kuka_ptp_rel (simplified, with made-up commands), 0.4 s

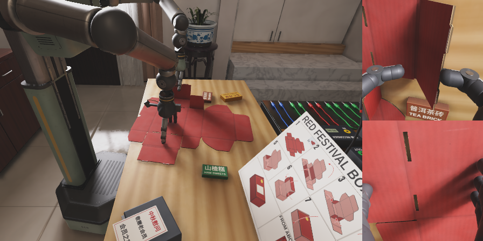R joints 89 23 -119 100 -60 -6 77, 467 -103 17, 0 1 -100, 1 100 1, 126, tips 0 -74 145, 23 72 147, 0 72 147, -23 71 147. L joints 91 51 -112 111 -62 -2 58, 460 221 71, 0 -16 -99, 1 99 -16, 39, tips 0 28 126, 23 -103 129, 0 -28 130, -23 -103 129. Torso joints 733. Base. Camera 618 -817 586, -10 81 -58, 99 15 3

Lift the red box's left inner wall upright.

R: PTP_REL {A1 0.05, A2 -0.09, A3 0.04, A4 0.13, A5 -0.12, A6 -0.07, A7 0.21}
R: GRIP(113.6)
R: SET_thumb({thumb_x 0.0, thumb_y 1.3, thumb_z 0.1})
R: SET_middle({middle_x 0.0, middle_y -1.2, middle_z -0.8})
L: PTP_REL {A1 -0.64, A2 6.08, A3 0.24, A4 -0.54, A5 1.76, A6 1.97, A7 -6.91}
L: GRIP(35.9)
L: SET_thumb({thumb_x 0.0, thumb_y 6.5, thumb_z 2.2})
SET_base({forward 0.0, left 0.0, turn_left -0.05})
